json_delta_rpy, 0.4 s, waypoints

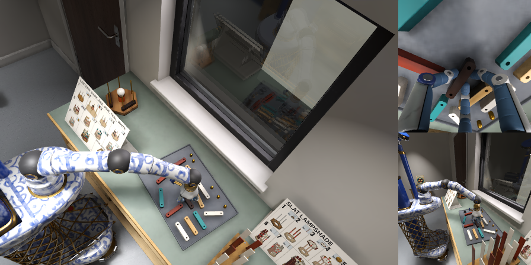R 520 -433 27, 0 0 -100, 99 -14 0, 23, tips 0 -21 146, 15 11 145, -16 11 145. Base. Camera 61 -696 1423, 47 30 -83, 71 -69 15

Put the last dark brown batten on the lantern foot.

{"arm": {"position": {"x": 0.2, "y": -0.1, "z": 1.8}, "grip": 0.06, "thumb": {"thumb_x": 0.0, "thumb_y": 5.6, "thumb_z": -2.0}, "index": {"index_x": -1.0, "index_y": -4.1, "index_z": -0.1}, "middle": {"middle_x": 0.1, "middle_y": -4.1, "middle_z": -0.3}}}
